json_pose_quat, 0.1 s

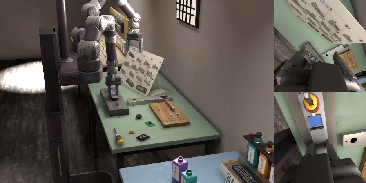R 239 98 72, 1 0 -100, 100 0 1, 39. L 433 289 314, -1 -1 -100, 73 -68 0, 94. Base. Camera -131 -1965 938, 23 90 -38, 97 -25 0
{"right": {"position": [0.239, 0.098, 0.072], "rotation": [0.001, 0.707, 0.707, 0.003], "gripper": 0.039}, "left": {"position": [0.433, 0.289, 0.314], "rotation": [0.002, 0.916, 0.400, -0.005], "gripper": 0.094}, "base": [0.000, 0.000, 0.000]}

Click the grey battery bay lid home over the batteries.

{"right": {"position": [0.239, 0.098, 0.071], "rotation": [0.001, 0.707, 0.707, 0.004], "gripper": 0.029}, "left": {"position": [0.434, 0.289, 0.314]}}
